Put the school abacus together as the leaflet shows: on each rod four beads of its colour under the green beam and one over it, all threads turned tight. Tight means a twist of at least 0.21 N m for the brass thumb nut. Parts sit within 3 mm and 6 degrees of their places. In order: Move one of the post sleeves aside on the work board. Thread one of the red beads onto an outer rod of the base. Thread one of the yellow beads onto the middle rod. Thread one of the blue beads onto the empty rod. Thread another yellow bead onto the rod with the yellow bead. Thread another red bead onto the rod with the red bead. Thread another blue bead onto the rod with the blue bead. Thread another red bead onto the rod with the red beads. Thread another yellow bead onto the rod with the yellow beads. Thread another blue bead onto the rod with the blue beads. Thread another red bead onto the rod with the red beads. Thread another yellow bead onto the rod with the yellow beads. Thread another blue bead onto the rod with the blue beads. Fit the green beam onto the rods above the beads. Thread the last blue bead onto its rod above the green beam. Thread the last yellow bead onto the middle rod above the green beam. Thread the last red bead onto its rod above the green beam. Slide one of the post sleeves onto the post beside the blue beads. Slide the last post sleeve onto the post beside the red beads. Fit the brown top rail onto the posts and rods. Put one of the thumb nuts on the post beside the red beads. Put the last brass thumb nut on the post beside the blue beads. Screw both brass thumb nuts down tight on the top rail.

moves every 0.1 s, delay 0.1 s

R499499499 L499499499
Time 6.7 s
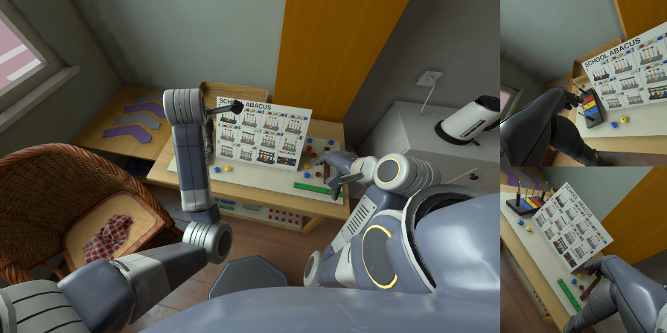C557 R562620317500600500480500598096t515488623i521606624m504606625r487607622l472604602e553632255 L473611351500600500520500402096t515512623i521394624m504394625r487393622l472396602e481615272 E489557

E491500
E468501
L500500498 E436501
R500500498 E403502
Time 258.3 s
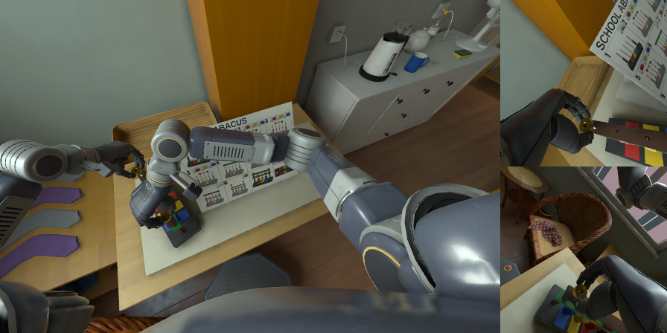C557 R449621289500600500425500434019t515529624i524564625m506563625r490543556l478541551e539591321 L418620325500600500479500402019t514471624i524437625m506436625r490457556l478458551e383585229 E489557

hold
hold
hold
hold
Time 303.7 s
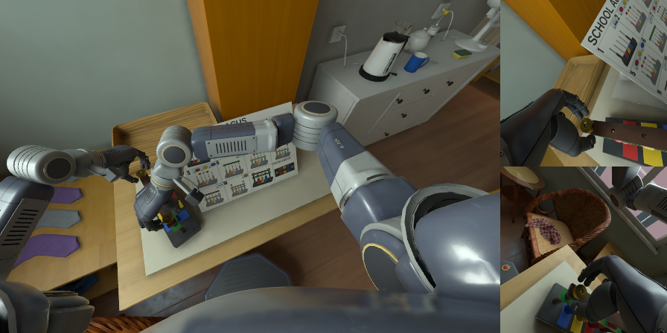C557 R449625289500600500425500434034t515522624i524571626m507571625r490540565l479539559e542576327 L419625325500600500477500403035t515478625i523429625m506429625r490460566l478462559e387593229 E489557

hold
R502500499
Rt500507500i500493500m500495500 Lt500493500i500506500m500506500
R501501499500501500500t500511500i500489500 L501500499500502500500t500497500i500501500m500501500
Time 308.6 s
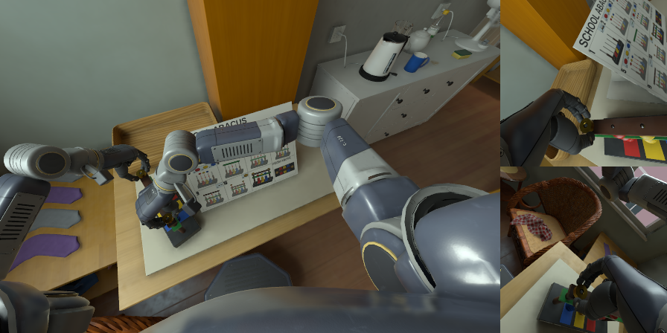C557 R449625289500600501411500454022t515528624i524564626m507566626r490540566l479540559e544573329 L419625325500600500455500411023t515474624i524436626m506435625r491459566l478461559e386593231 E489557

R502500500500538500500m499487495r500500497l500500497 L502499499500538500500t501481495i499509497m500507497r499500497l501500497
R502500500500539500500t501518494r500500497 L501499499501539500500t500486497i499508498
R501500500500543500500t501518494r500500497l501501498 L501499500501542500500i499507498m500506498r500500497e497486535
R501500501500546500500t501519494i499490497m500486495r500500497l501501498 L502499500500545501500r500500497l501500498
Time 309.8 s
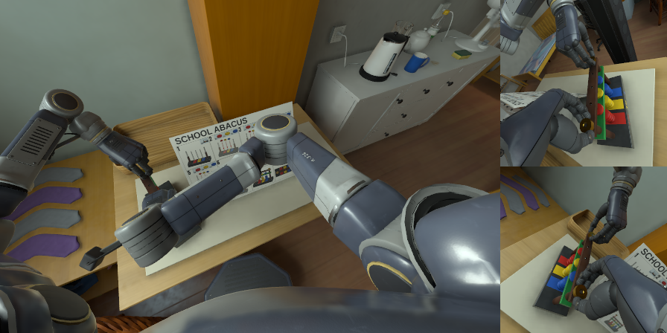C557 R449625289500600500447500585020t516529624i524563625m506564626r490541557l478541551e521579319 L419625325501600500408501538020t516471624i523437625m506436625r490459558l478460552e388580264 E489557

Rt500521493
hold
R503499500500498500500t500512496i499495498m500492497 L502499500501498501500t500488497i499506498m500505498
R502498500500494500500t500502500i499499500m500499500r500499500 L502498500501494501500t500498500i500501500m500501500
R502498500500487500500t500499500i500501500m500501500 L502498499500487501500t500501500i500499500m500499500
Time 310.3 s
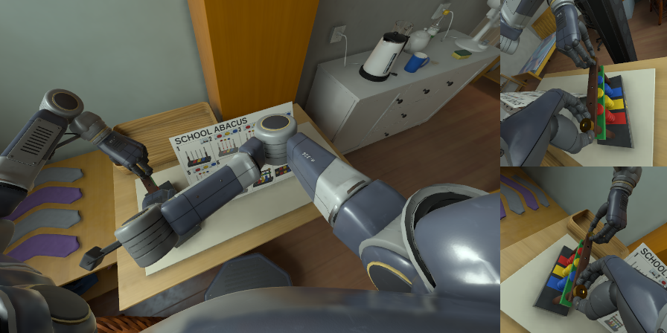C557 R449625289500600500448500585019t516529624i524563625m506564626r490543556l478542551e522579319 L419625325501600500408501538020t516471624i523437625m506436625r490458557l478459551e387580264 E489557

R503498500500477500500t499498500i500502500m500503500 L502498499500477501500t500502500i500497500m500498500
R503499499500466500500t499497500i500503500m500504500e532492516 L501499499500466500500t500503500i500496500m500496500e494510470
R502499499500455500500t499495500i500506500m500506500r500500502l500499501 L501499499500457500500t500504500i500494500m500495500r500501502l500501501
R501499498500451500500t499496500i500506500r500499504e541490515 L501500498500453500500i500495500m500496500r500503503l501502503
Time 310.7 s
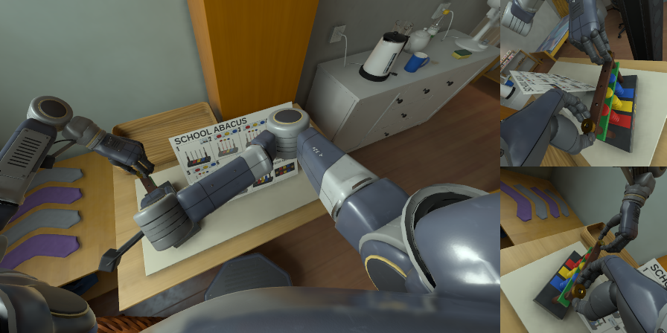C557 R449625289501600500423500564026t516526624i524567625m506567626r491542556l478542551e530577323 L419625325500600500400500505026t516475625i524434625m506433625r490458557l478459551e385584255 E489557

R501499498500454501500i500504500r499501505l501498505e532482512 L501499499501455500500r500501506l501502505
R501499499499457501500i500501500r500499506l500499504 L501499499500458500500m500499500r500500504l500500504
R501499500499460501500l501498504e515486505 L501499499500461500500t499500500m500499500r500500503l500500502e502507471
R501498500499462501500r500498503l501498503 L501499499500462500500r500500502l500500502
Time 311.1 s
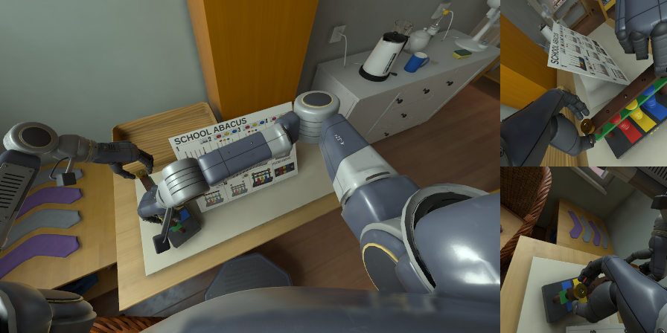C557 R449625289502600501400501501034t515522624i524572626m506572626r490541561l479540555e543571329 L419625325500600500419500441034t516478625i524429625m506429625r490460562l479461556e385590239 E489557

R500498500500463501500r500500502l501499503 L501499499500463500500r500500502
R500498499499465501500r500500502 L502499499500465500500r500500502l500500502
R501499499499468501500 L502499499500469500500r500500502
R501500499500479501500l500501501 L501499500500481500500l501500502
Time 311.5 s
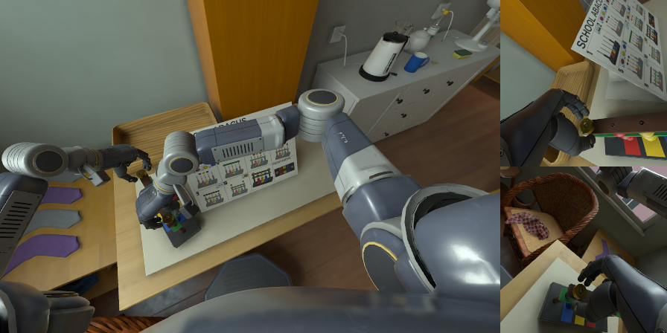C557 R449625289501600500415501448034t515522624i524572626m506572626r490540565l479538558e543571329 L419625325500600500462500407034t515478625i524429625m506429625r490460564l478461558e386593230 E489557

L501500500500493500500e499499500
hold
R502499499
Rt500504500i500496500m500496500 Lt500495500i500503500m500503500
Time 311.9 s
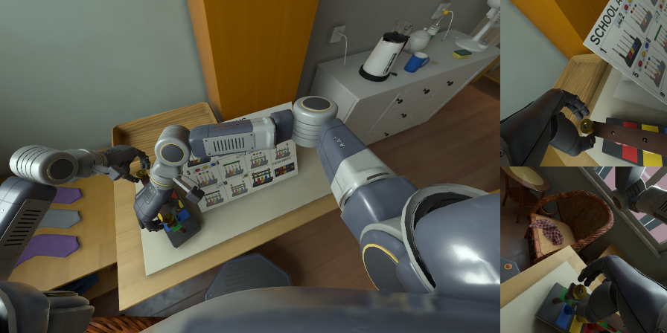C557 R449625289500600500426500433034t515522624i524572626m506572626r490540566l479539559e541574328 L419625325500600500479500402034t515478625i524429625m506429625r490460566l479461560e387593229 E489557

R501500499500501500500t500511500i500489500m500494500 L501499499500501500500t500494500i500510500m500510500
R501500499500503500500t500505500i500494500m500494500 L501500498500503500500t500494500i500505500m500510500
R501500499500507500500t500505500i500494500m500494500 L501500499500507500500t500499500i500506500m500505500
R502500500500512500500t500503499i499497499m500498499e507493503 L501500499500512500500t500495499i500502499m500501499
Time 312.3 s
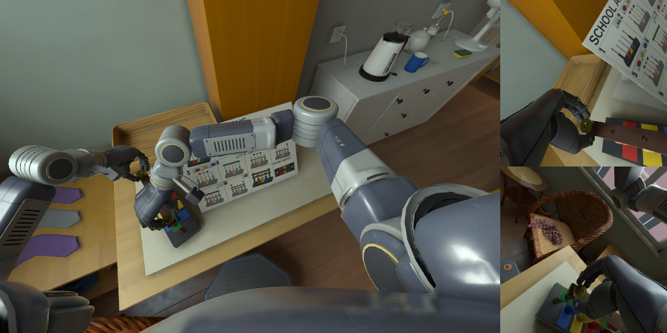C557 R449625289500600500425500434023t515528625i524565626m506567626r490540566l479539559e541574328 L419625325500600500478500403024t515474625i524435626m506435625r490460566l479461560e387593229 E489557

R502500500500522500500t501511497i499493498m500495498r500500498l500500499 L501500498500522500500t501487496i499506498m500505497r500500498l500500498
R502501500501532500500t502519494i498490497m500492496r500500497l500500497e508490503 L501500498500531500500t502479493i498509497m500508496r500500497
R501500500501536500500t503521493i498488496m500489495 L501500499500536500500t501479493i498511497m499510496l500500497
R501500500500537501500i498488496r500500497l501500497 L502499499500537500500t501481494r500500497
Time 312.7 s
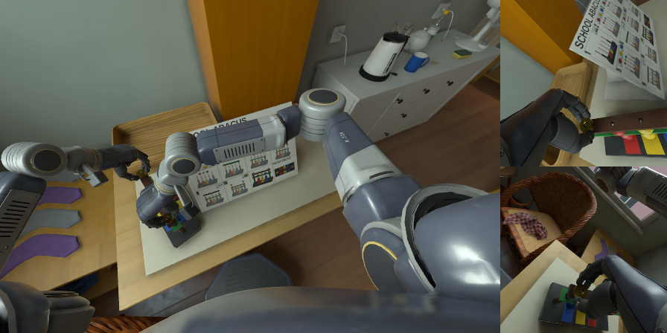C557 R449625289501600500410501456020t515530624i524564626m506566626r490540565l479539559e545570329 L419625325500600500453500412020t516471624i524436625m506436625r490460565l479461559e385591231 E489557

R501500500500538501500r500500497 L502499500500538500500m500510496r500500497l501499498
R501499500500541500500l501501498 L502499500500541500500r500500497l501499498
R501499500500545500500i497488496r500500497l500500498 L502499499501545500500r500500497l500499498e498485538
R501499500500547500500 L502499499501547500500
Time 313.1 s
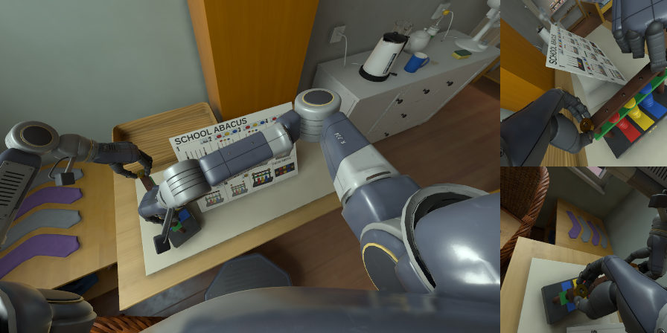C557 R449625289500600500402500518018t515531624i525563625m506565625r491540561l479540555e541571328 L419625325500600499409500458019t516471624i524437625m506437625r490460561l479460555e384588243 E489557

R501499500501547500500r499501497l500500498e458510484 L502499499500546501500t500480494m500509497r500499497l500500498
R502499500501540500500 L502499499500539501500
R502499500501532500500 L502499499500531500500l500499498
R502499500500519500500t503521493r500501499l500501499e483502491 L502499499500518500500
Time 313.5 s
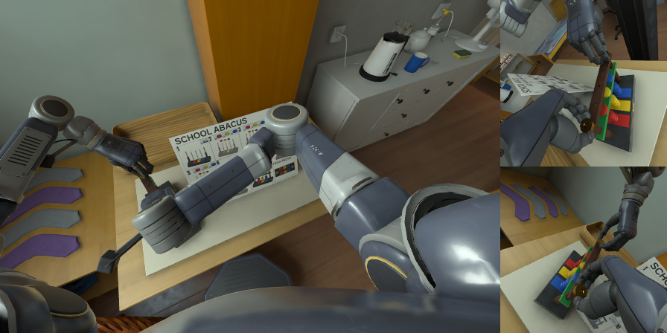C557 R449625289500600500434500575019t515530624i524563625m506565625r490541558l479540553e525576322 L419625325500600500403500523019t516471624i524437625m506437625r491459558l479459553e386581260 E489557

Lr499499499l500499498
hold
Rm499491497r500501499l500501499
Rt502517494i498490497m499493497 Lt500483495i499507498m500506498r500499500
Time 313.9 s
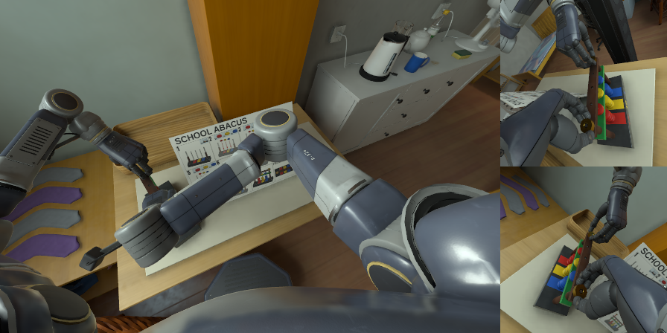C557 R449625289500600500448500585019t515530624i524563625m506565625r490541557l478541552e521576320 L419625325500600500407500538019t516472624i524437625m506437625r490459556l478458551e387580264 E489557

R502498500501496500500t501507498i499496499m500497499 L502499499500496501500t500494498i500503499m500502499
R502498500501490500500t500499500i500501500m501501500r500499501l500499501 L502498499500491501500t500501500i500499500m500499500r500501500e497500493
R502498500500481500500t500498500i500502500m501502500 L502498499501481500500t500502500i500498500m500498500r500501500
R502498500500471500500t499498500i500503500m500504500e528494514 L501498499501471500500t500502500i499497500m500497500
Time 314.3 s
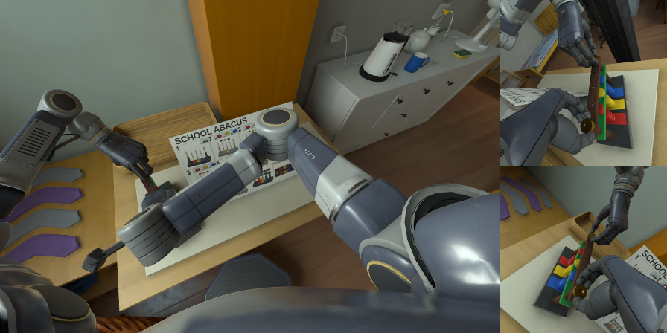C557 R449625289500600500442500582021t516528624i524564626m506565625r490542556l478541551e522576320 L419625325500600500405500532022t515473624i524437625m506436625r490458556l478458551e387580263 E489557

R502499499500460500500t499497500i500504500m500505500 L501499499500460500500t501503500i500496500m500496500
R502500499500452500500t499495500i500506500m500505500r500500503l501500502e542489516 L501500499500453500500t501504500i500494500m500494500r500501504l500501501e495514458
R502500499499452500500m500503500l501498503e537483513 L501499499500454500500t500503500l501502505
R502499498499456500500t499498500i499502500r500499503l501499505e526479509 L500499499500458500500t499501500i500497500r500501507l500502504
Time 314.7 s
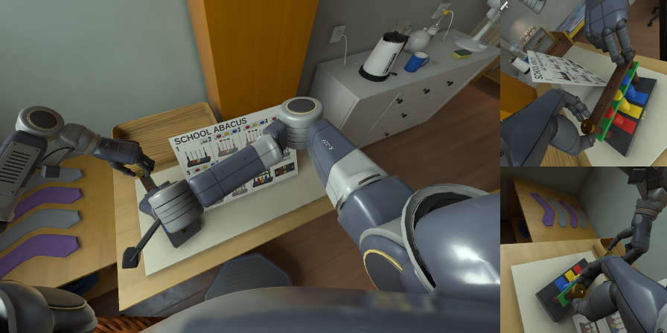C557 R449625289501600501412500547028t516526624i524568626m506569625r490541557l478541552e536572327 L419625325500600500401500485029t516476625i524433625m506433625r490459556l478458551e384585247 E489557

R501499499499460501500r500499505 L501499499500460500500l501502504
R500499499499462501500l500500503 L501499499500462500500l500501505
R500498499499463501500r500501503 L501499499500464500500r500500502
R501498500499465501500r500500502l500500502 L502499499500465500500r500500502e509517486
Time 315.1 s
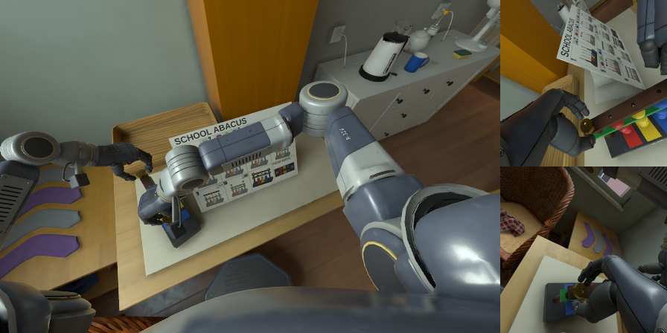C557 R449625289501600501402501478034t515522624i523571626m506571625r490540564l479539557e544566330 L419625325500600500434499425034t515478625i524429625m506429625r490460564l479461557e384589234 E489557

R501499500500467501500 L502499499500467500500
R501499498500474501500 L501499499500474500500
R501500498500486501500 L500499499501487500500
hold
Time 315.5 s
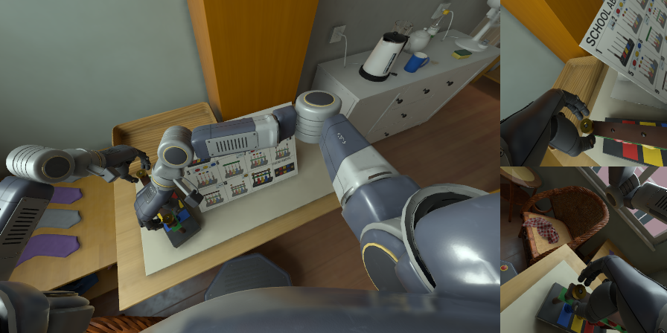C557 R449625289500600500423500436034t515522624i523571626m506571625r490540565l479539559e542572328 L419625325500600500476500403034t515478625i524429625m506429625r490460566l478461559e387595229 E489557

hold
L502500500
R502499499500501500500t500505500i500494500m500493500 Lt500492500i500508500m500507500
R501500499500502500500m500489500 L502500499499502500500t500497500i500501500m500501500
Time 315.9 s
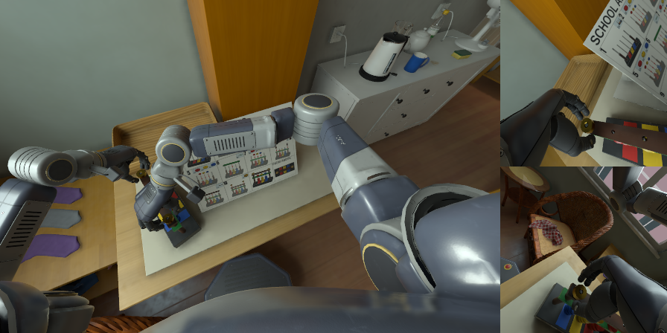C557 R449625289499600500426500433034t515522624i523571626m506571625r490540565l479539559e541572328 L419625325500600500479500402034t515478625i524429625m506429625r490460566l478461559e388595229 E489557

R501500500500504500500t500505500i500494500m500495500 L502500499499505500500t501490498i499504499m500504499r500499499l501500499
R501500500500509500500t500505500i500494500m500500499e503493502 L501500500500509500500t500495500i500505500m500505500r500499500l501500500
R502501500501517500500t500503499i500498499m500497499 L501500500500516500500t500501500i500504500m500504500r500500501
R502501500501526500500t501510497i499495498m500492498r500501498l500500498 L501500499500526500500i500504500m500499500
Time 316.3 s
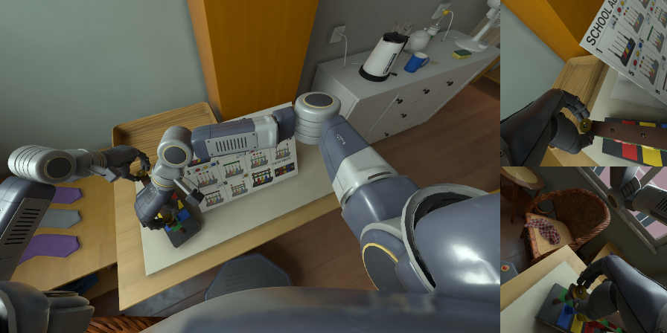C557 R449625289500600500421500439023t515527625i524565626m506566625r490540565l479539559e542571329 L419625325500600500471500404023t515472624i523434625m506434625r490460565l479461559e387595230 E489557

R502500500500533500500t503516495i499492497m499489497r500500497e505490502 L501501499500533500500t499494498i500501499m500502499
R502500500500536500500t503518495i499490497m499489496l501500497 L501500500501535500500t500484496i499505498m500506498r500500497l500499498
R502500500500536500500t503519494i498489497m499488495r500500497 L501499500501536500500t501477493i499508497m500510496l500500497
R502500499500537500500r500500497l501501498 L501499500500538500500t501478493i499509498r500500497
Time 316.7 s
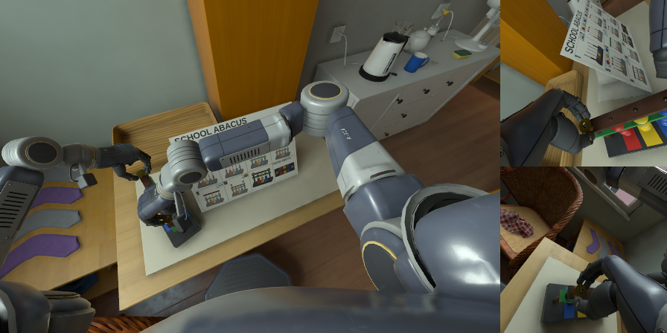C557 R449625289500600500402500480020t515529624i524565625m506564625r491540563l479539557e544566330 L419626325500600500432500426021t516472624i524436625m506435625r490460566l479461559e386592235 E489557

R501500499500542500500t502518495m500489496l501501498 L502499500500541501500r500500497l501500498
R501500500500546500500t502517495m500490496r500500497l500500498e468511491 L502499500500545501500r500500497l501499498e499484540
R501499500500547500500t501519494m500490496l500500498 L502499500500547500500t499479493r500500497l501499498
R502499499500545500500r499501497l500500498e459508484 L502499500500545500500i498508497r500500497l500500498
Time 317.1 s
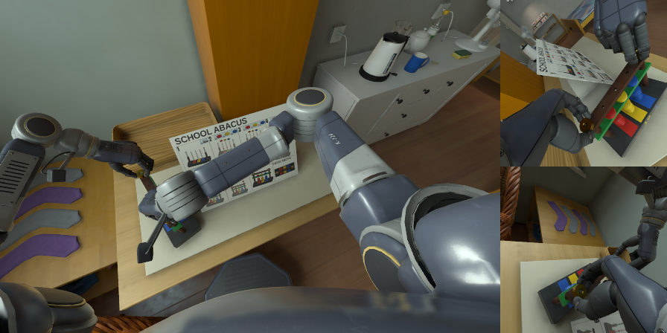C557 R449625289500600500409500541020t516529624i523564625m506563625r491540560l479540554e536570327 L419626325499600500402499479019t517471624i524437625m507436624r490460561l479461556e385587249 E489557

R502500499500538500500t501515495i499491497m500492497l500501498 L503499500500538500500
R502499500501528500500t501513497i499493498m500493498 L503498499500528500500r500499497l500500498e506489526
R502499500501514500500t501513496r500501499l500501499 L503498499500514500500
Rr500502499l500501499
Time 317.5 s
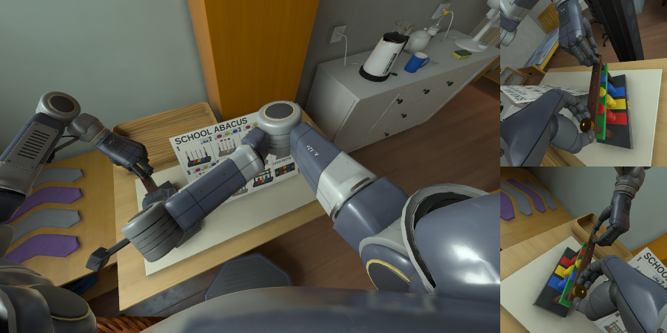C557 R449625289500600500444500583020t515528624i524564625m506563625r490541557l478541552e522573321 L419625325500600500406500535020t517471624i524437625m507436624r491460558l479460553e387581263 E489557

Rt501515496 L503498499500501501500r499499499l500499499
R502499499500500500500t501517495i499492498m500492497
R502499499500499500500t501511497i499495498m500495498 L503498500500499501500t499486496i499506498m500506498
R502499499500495500500t500502500i500499500m500499500 L503498499500494500500t500497500i500501500m500501500r501500500l500501500
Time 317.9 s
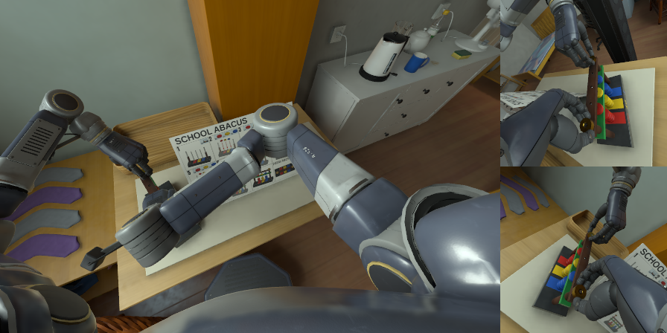C557 R449625289500600500447500585020t515528624i524564625m506563625r490542556l478542551e521573320 L419625325500600500408500538020t517471624i524437625m507436624r490459557l479460552e387580264 E489557

R502498499500488500500t500499500i500501500m500501500r500499500 L503497499500488500500t500501500i500499500m500499500
R502498500500478500500t500497500i500502500m500502500 L503497499500478501500t500502500i500498500m500498500e495505482
R502499499500468500500t500496500i500503500m500504500e530491515 L502499499500468501500t500502500i500496500m500496500
R502499499500458500500t500495500i500505500m500507500r500500501l500499501 L501499499500458500500t500503499i500495500m500495500r500501501l501500501
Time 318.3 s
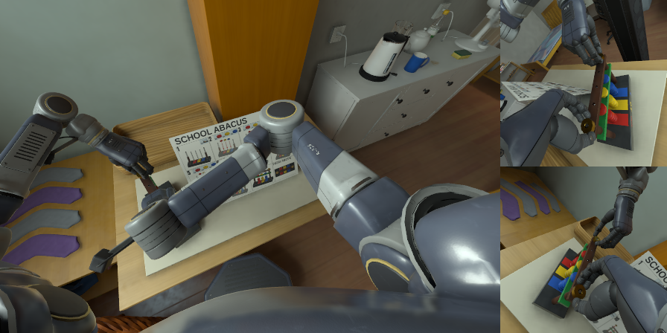C557 R449625289500600500432500574024t516526624i524566626m506565626r490542556l478542551e525572323 L419625325500600500402500520025t517475625i524435625m507435625r491459557l478460552e386582259 E489557

R501499498500453500500t500497500r500499502l500498504e540490514 L501499499500453500500t499503499i500495500r499501504e497517457
R501499498499455500500r500499506l500499503e532481511 L501499499500455500500l500501505
R501499499499459500500l501499506 L501499498500459500500m500499500r499500506
R501500501499462501500l501499504e516488504 L501500499500462500500r500500505
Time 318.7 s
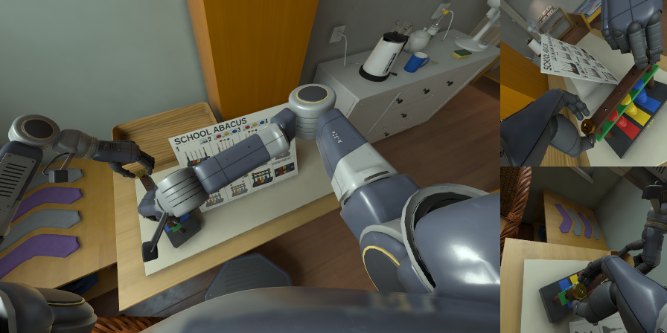C557 R449625289501600501403501525033t516522624i524571626m506571626r490541558l478540553e540566329 L419625325500600500407499464032t516477624i524430625m507430625r491460559l479460553e384588243 E489557

R501499501499464501500r500500502l501499504 L501500499500464500500r500500504l501500502
R500498500500466501500r500500502 L501499499500466500500l501500502e502504481
R500499499500466501500r500500502 L501499499500467500500
R501500498500467500500r500500502 L502499499500468500500r500500501
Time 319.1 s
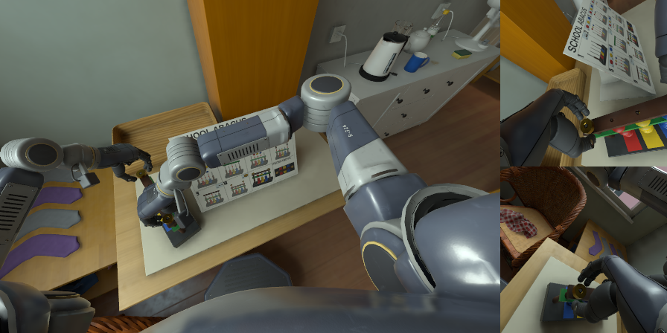C557 R449625289500600500405501469034t515522624i524571626m506572626r490540563l479539559e544564330 L419625325500600500441500419034t516478624i524429625m507429625r490460565l479461557e386592232 E489557

R502499498500475500500r500500502 L502499499500475500500l500500501
R502499499500488500500 L501499499500488500500
hold
R501500499
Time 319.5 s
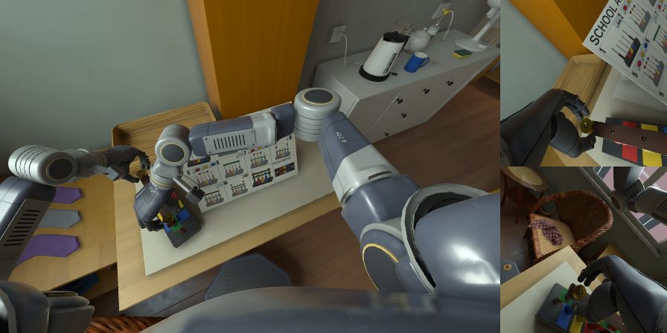C557 R449624289500600500425500433034t515522624i524571626m506572626r490540566l479539559e541570329 L419625325500600500479500402034t516478624i524429625m507429625r490460566l479461559e387594229 E489557

hold
R501500499t500508500i500494500m500494500 Lt499493500i500508500m500507500
R501500499500502500500t500511500 L501500500500502500500t499499500i500501500m499500500
R501501500500505500500t499505500i500494500m500494500 L501500500500505500500t500493499i499503499m499503499r500500499l500499499
R501501500500509501500t500499500i500494500m500494500 L501500499500509500500t500497500i500505500m500504500r499500500l500499500
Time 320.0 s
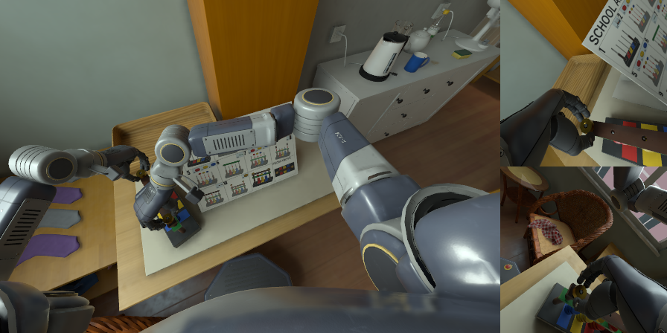C557 R449625289500600500424500435023t515528625i524566626m506567626r490540566l479539559e541570329 L419625325500600500476500403027t515475624i524433625m506432625r490460566l479461559e387594229 E489557

R501501499500517500500t500504498i499497499m500497498e506488503 L501500499500517500500i500503501m500503501r499500500l500500501
R501501500501528500500t501514496i499495498m500494497r500500498l500500498 L500500499500527500500t500503501i500503501m500503501r500500501
R502501500501534500500t502522493i498493497m499491496r500500497e507494502 L500500500500534500500t500498500i500501500m500501500r501500500
R502499500500536500500t502522493i499492497m499490496l501500497e503511499 L501500500501537500500t500489498i499506498m500505498r501499498l501499498
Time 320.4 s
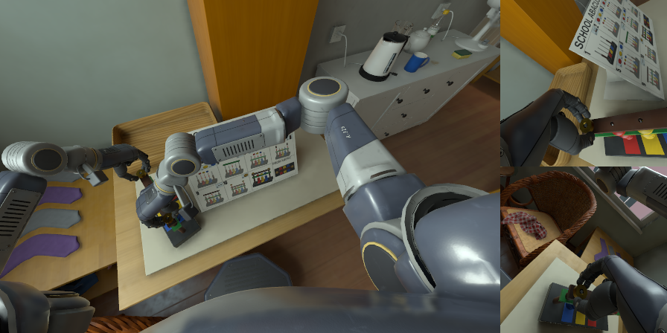C557 R449625289500600500410500456021t515529624i524564625m507566625r490540565l479539559e543564330 L419625325500600499453499412024t516473624i524435626m506435626r490460566l478461560e386592231 E489557

R501500500500537500500t502520494i499491497m499489496r500500497 L501500499501537500500t501481494i498510496m500508496r500500497l501500497
R501500500500540500500r500500497l501501497 L501499499500539500500t501480493m500508496r500500497l501500497
R501499500500544500500r500500497 L502499499500543501500t501480494i499511497m500510497r500500497l501500497e497485537
R501499500500546500500r500500497l500500498 L502499500501546501500i499511497r500500497
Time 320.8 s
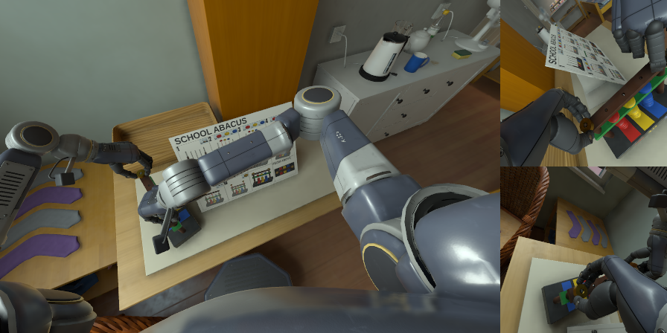C557 R449625289501600500402501519019t515531624i525564625m506566625r490540561l479540555e542569329 L419626325500600500409500458019t516471624i523437625m506436624r490460563l479461557e384589241 E489557

R501499500501547501500r500500497l500500498e460509486 L502498500500546500500m500510497r500500497l500500498
R501499501501544501500t501513496i498493498m500493497l500500498 L502499499500543500500t500482494i498509497m500508496r500500497l500500498
R501499501501536500500i498494498r500501498l500501498 L502499499500536500500t500480493i498510497m499509496l500500498
R502499501500525499500t502515495i498494498e477503488 L502498499500525500500r500499497l500499498e505488522
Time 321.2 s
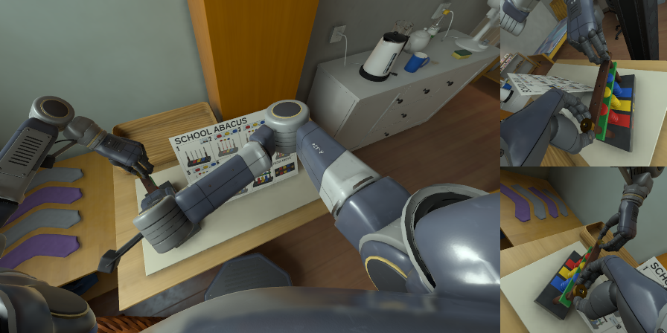C557 R449625289500600500434500575019t515530624i524564625m506565625r491540558l479540552e527573323 L419625325500600500403500523019t516472624i524438625m506437625r491460560l479461554e386582258 E489557

R502499500500512500500t502517495i498493498m500492497l500501499 Ll500499498
Rt502520494i498492498m500491497r499501499l500501499 L502499500500503501500
Rt502521493i498491497 Lr499499499l500499499
Rt502520493r499501499
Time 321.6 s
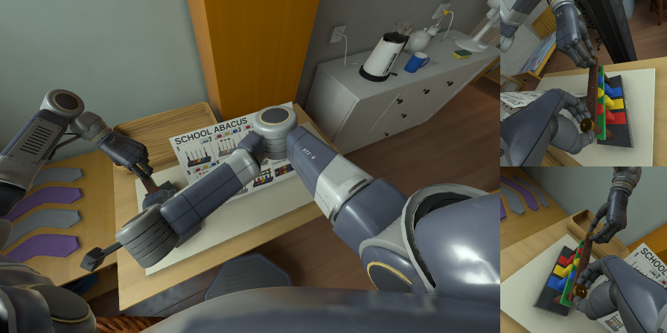C557 R449625289500600500447500585019t515530624i524564625m506565625r490541557l478541551e521575320 L419625325500600500408500538019t517471624i524437625m505437625r491459557l479460552e387579264 E489557

R502499501500498499500t501511497i499495499m500494498 L502498499501497500500t500489497i499506498m500505498
R502498501500494499500t500501500i500499500m500499500r501500500 L502497499501493500500t500499500i500501500m500501500r501501500l500501500
R502498501500486500500t500499500i500501500m500501500 L502497499500486500500t500501500i500499500m500499500
R502498500500476500500t500498500i500503500m500503500 L502498500500476501500t500502500i500497500m500497500
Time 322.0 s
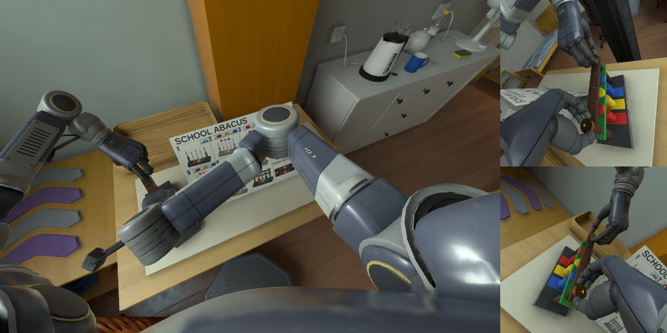C557 R449625289501600500444500583020t516529624i524564625m506565625r490542556l478542551e521574321 L419625325500600500406500534020t516473624i524437625m505437625r490459557l478459551e387580263 E489557

R502498500500467500500t499497500i500504500m500504500e530491515 L501498500500468501500t501502500i500496500m500496500e494510472
R502499499500462500500t499496500i500505500m500505500r499499502l500499501 L501499499500463500500t500504500i500493500m500494500r500500502l501500502
R502500499500459500500t499496500l501497503e536491513 L501500498500461500500t500504500m500495500r499501502l500499504e496512464
R501500499499459501500r499499506l500498505 L501500498500460500500t499502500m501496500r499500505l500501504
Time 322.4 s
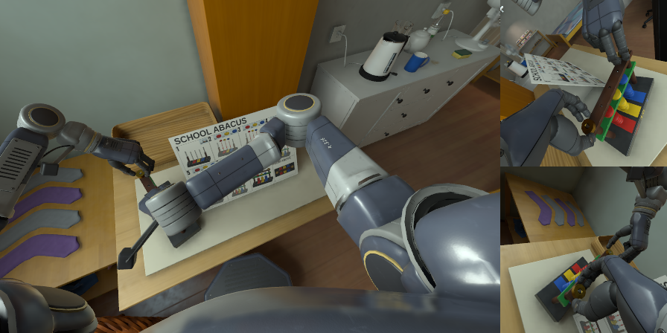C557 R449625289501600501410501544030t516524625i524569625m506570625r490541557l478541551e532571326 L419625325500600500402500482031t516477624i524431626m505431625r491460558l479460552e384584251 E489557

R501499499499460501500i500501500r500499504e525487507 L500499499500461500500i499499500r499500504l500501502
R502499499500462500500m501500500 L501499499501463500500r500500503l500500502
R502499499500465501500r500500502l501500502e510487503 L501499499500465500500r500500502l500500502
R501499500499470501500r500500502 L501499499500470500500r500500502
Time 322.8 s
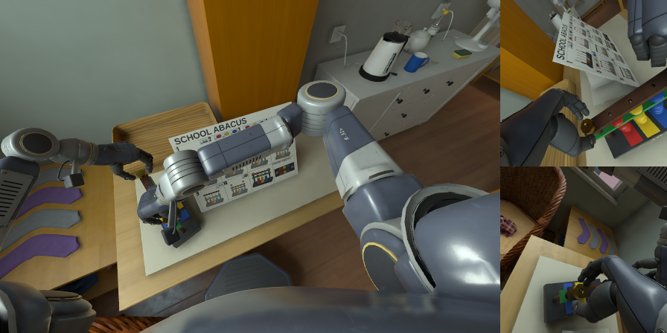C557 R449625289501600501400501494033t516522625i524571625m506571625r490540562l478539556e543566329 L419625325499600500423500436035t515478624i524429626m506429625r490460562l478460556e384589237 E489557

R500499500499476501500r500500502 L502499499500476500500r500500502l500500502
R501499499499486501500r500500502l500500502 L502499499500487500500r500500502e500500494
R501499499r500500502 Lr500500502
Rl500500502 L501500499500500500500l501500501
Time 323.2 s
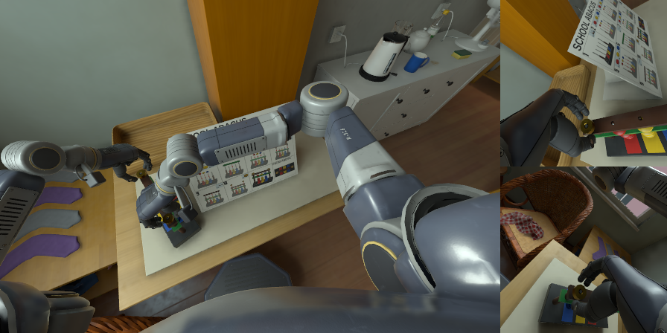C557 R449625289500600500409499459034t515522625i524571625m507571625r490540565l479539558e544567330 L419625325500600500450500414035t515478624i523429626m506429625r490460565l478460558e385590231 E489557

hold
Rt500506500i500495500m500495500 Lt500495500i500506500m500505500l501501501
R502500499501501500500t500511500i500490500 L501499499500501500500t500489500m500510500
R502501499501503500500t499505500i500495500m500495500 L501500500500503500500i500506500m500507500
